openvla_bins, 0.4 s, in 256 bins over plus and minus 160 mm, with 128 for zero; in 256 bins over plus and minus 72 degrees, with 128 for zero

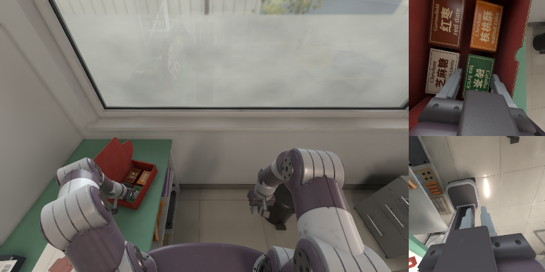R 230 330 720, -2 80 60, 100 1 1, 20. L -387 323 891, 14 44 89, 96 15 -23, 68. Base. Camera 875, 0 -72 -69

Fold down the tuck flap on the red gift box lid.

128 128 128 128 128 128 55 128 128 128 128 128 128 199 128 128 128
